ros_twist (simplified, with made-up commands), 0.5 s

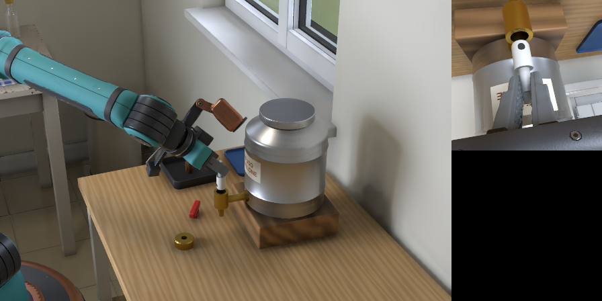R 680 -129 1017, 58 41 -71, -57 82 1, 10. Camera 767 -1520 1843, -5 87 -49, 100 5 -1

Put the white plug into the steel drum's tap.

twist: {linear: {x: 0.001, y: 0.004, z: 0.000}, angular: {x: 0.00, y: 0.00, z: 0.00}}
gripper: {position: 0.000}
